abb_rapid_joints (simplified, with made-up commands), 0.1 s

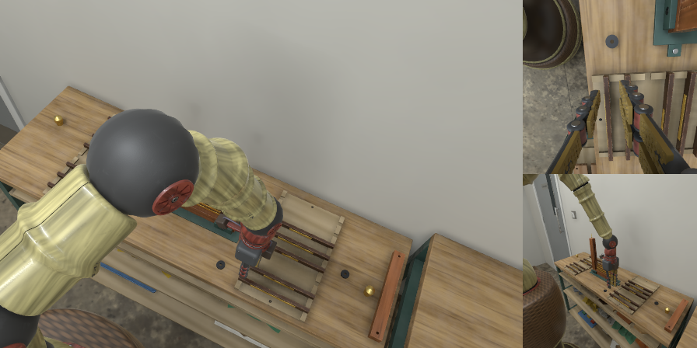R joints 24 12 42 101 2 25 64, 459 -188 102, 0 1 -100, 100 1 0, 27. Torso joints 249. Base. Camera 72 -278 1103, 54 15 -83, 42 -90 12
MoveAbsJ [24.1,11.7,42.2,100.8,1.8,25.3,63.7], v10, fine, tool0;
g_MoveTo 27.3;
Set_torso [248.6];
Set_base [0.0,0.0,0.0];

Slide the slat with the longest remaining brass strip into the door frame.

MoveAbsJ [29.7,15.4,41.8,97.1,0.6,25.3,59.2], v300, fine, tool0;
Set_base [0.0,-0.1,0.0];
